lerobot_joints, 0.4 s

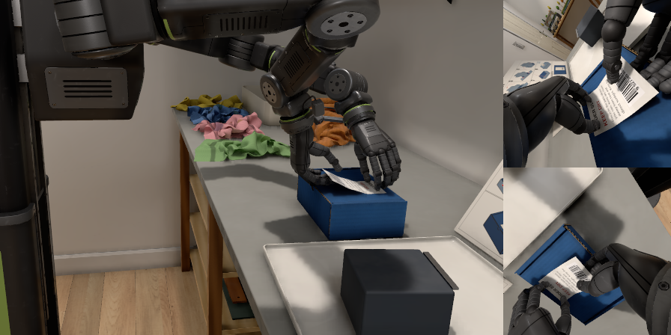R joints 100 15 -122 112 62 -62 -75, 484 -18 100, 87 5 -50, -50 -2 -87, 13, tips 13 27 104, 17 52 105, 3 52 106, -10 53 103, -23 54 92. L joints 77 22 -93 78 92 -41 -39, 567 -26 84, 21 0 -98, -7 100 -2, 36, tips 12 -14 104, 17 -63 105, 3 -64 105, -11 -64 102, -23 -66 92. Torso joints 726. Base. Camera 120 -913 390, 21 94 -28, 98 -21 3
{"right_j1.pos": 99.8, "right_j2.pos": 14.7, "right_j3.pos": -121.9, "right_j4.pos": 112.1, "right_j5.pos": 61.6, "right_j6.pos": -62.4, "right_j7.pos": -75.1, "right_grip.pos": 16, "right_thumb_x.pos": 12.8, "right_thumb_y.pos": 26.8, "right_thumb_z.pos": 104.2, "right_index_x.pos": 17.5, "right_index_y.pos": 52.2, "right_index_z.pos": 104.9, "right_middle_x.pos": 2.8, "right_middle_y.pos": 52.2, "right_middle_z.pos": 105.8, "right_ring_x.pos": -10.1, "right_ring_y.pos": 52.5, "right_ring_z.pos": 102.5, "right_little_x.pos": -23.4, "right_little_y.pos": 54.1, "right_little_z.pos": 92.1, "left_j1.pos": 76.8, "left_j2.pos": 21.9, "left_j3.pos": -93.5, "left_j4.pos": 78.3, "left_j5.pos": 92.2, "left_j6.pos": -41.2, "left_j7.pos": -39.0, "left_grip.pos": 45, "left_thumb_x.pos": 11.7, "left_thumb_y.pos": -14.4, "left_thumb_z.pos": 104.3, "left_index_x.pos": 17.2, "left_index_y.pos": -63.0, "left_index_z.pos": 104.9, "left_middle_x.pos": 3.4, "left_middle_y.pos": -63.9, "left_middle_z.pos": 105.1, "left_ring_x.pos": -10.8, "left_ring_y.pos": -64.0, "left_ring_z.pos": 102.0, "left_little_x.pos": -23.0, "left_little_y.pos": -66.0, "left_little_z.pos": 91.6, "t1.pos": 726.4, "forward.pos": 0.0, "left.pos": 0.0, "turn_left.pos": 0.0}

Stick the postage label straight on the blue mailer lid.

{"right_j1.pos": 99.9, "right_j2.pos": 14.8, "right_j3.pos": -121.9, "right_j4.pos": 112.0, "right_j5.pos": 61.8, "right_j6.pos": -62.4, "right_j7.pos": -75.3, "right_grip.pos": 16, "right_thumb_x.pos": 12.1, "right_thumb_y.pos": 27.2, "right_thumb_z.pos": 104.3, "right_index_x.pos": 17.5, "right_index_y.pos": 52.3, "right_index_z.pos": 104.9, "right_middle_x.pos": 3.5, "right_middle_y.pos": 52.6, "right_middle_z.pos": 106.2, "right_ring_x.pos": -10.1, "right_ring_y.pos": 52.6, "right_ring_z.pos": 102.5, "right_little_x.pos": -23.4, "right_little_y.pos": 54.0, "right_little_z.pos": 92.1, "left_j1.pos": 77.9, "left_j2.pos": 24.6, "left_j3.pos": -97.0, "left_j4.pos": 85.7, "left_j5.pos": 88.1, "left_j6.pos": -38.5, "left_j7.pos": -32.1, "left_grip.pos": 44, "left_thumb_x.pos": 13.1, "left_thumb_y.pos": -15.8, "left_thumb_z.pos": 104.2, "left_index_x.pos": 17.9, "left_index_y.pos": -64.3, "left_index_z.pos": 105.1, "left_middle_x.pos": 3.3, "left_middle_y.pos": -64.3, "left_middle_z.pos": 105.2, "left_ring_x.pos": -10.8, "left_ring_y.pos": -63.8, "left_ring_z.pos": 101.9, "left_little_x.pos": -22.9, "left_little_y.pos": -66.5, "left_little_z.pos": 91.8, "t1.pos": 725.6, "forward.pos": -0.1, "left.pos": 0.0, "turn_left.pos": 0.0}
